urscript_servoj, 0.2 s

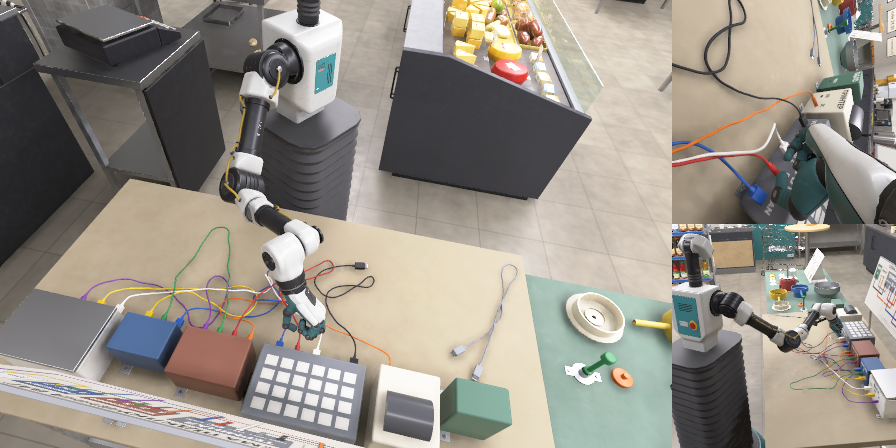R joints 27 42 81 36 -74 -49, 525 -564 82, 5 -53 -85, 84 48 -25, 7, tips 17 31 106, 18 63 108, 7 43 73, -10 40 65, -21 39 59. Torso joints 328. Base. Camera 791 -817 910, -39 53 -75, 75 66 7
servoj([0.4770, 0.7417, 1.4171, 0.6221, -1.2931, -0.8625])
rq_move(237)
set_thumb([0.017, 0.031, 0.106])
set_index([0.018, 0.063, 0.108])
set_middle([0.007, 0.043, 0.073])
set_ring([-0.010, 0.040, 0.065])
set_little([-0.021, 0.039, 0.059])
set_torso([0.328])
set_base([0.000, 0.000, 0.0000])

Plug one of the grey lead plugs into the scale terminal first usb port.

servoj([0.4731, 0.7870, 1.5344, 0.6531, -1.3884, -0.7927])
rq_move(236)
set_thumb([0.018, 0.031, 0.106])
set_index([0.018, 0.062, 0.108])
set_middle([0.007, 0.043, 0.074])
set_ring([-0.010, 0.040, 0.066])
set_base([0.000, 0.000, 0.0001])
